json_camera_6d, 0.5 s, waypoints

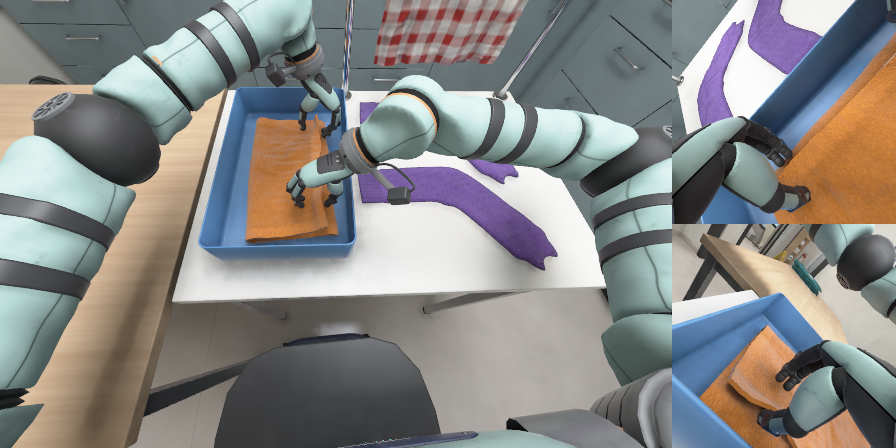R -38 -40 406, -17 44 88, -98 -3 -17, 34, tips 13 16 104, 18 63 105, 3 62 105. L -46 -204 487, -37 43 82, -93 -12 -35, 34, tips 12 -16 104, 17 -63 105, 3 -62 105. Base. Head -6 46. Camera 392, 3 -44 -90
{"right": {"position": [-0.038, -0.040, 0.406], "rotation": [0.048, 0.896, -0.441, -0.984, -0.033, -0.174], "gripper": 0.034, "thumb": [0.013, 0.016, 0.104], "index": [0.018, 0.063, 0.105], "middle": [0.003, 0.062, 0.105]}, "left": {"position": [-0.046, -0.204, 0.487], "rotation": [0.049, 0.895, -0.443, -0.928, -0.123, -0.353], "gripper": 0.034, "thumb": [0.012, -0.016, 0.104], "index": [0.017, -0.063, 0.105], "middle": [0.003, -0.062, 0.105]}, "base": [0.000, 0.000, 0.000], "head": [-0.100, 0.798]}

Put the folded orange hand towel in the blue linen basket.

{"right": {"position": [-0.039, -0.045, 0.395], "rotation": [0.048, 0.896, -0.441, -0.984, -0.033, -0.174], "gripper": 0.033, "thumb": [0.013, 0.016, 0.104], "index": [0.018, 0.063, 0.105], "middle": [0.003, 0.062, 0.105]}, "left": {"position": [-0.046, -0.210, 0.475], "rotation": [0.049, 0.895, -0.443, -0.928, -0.123, -0.353], "gripper": 0.034, "thumb": [0.012, -0.016, 0.104], "index": [0.017, -0.063, 0.105], "middle": [0.003, -0.062, 0.105]}, "base": [0.000, 0.000, 0.000], "head": [-0.098, 0.795]}
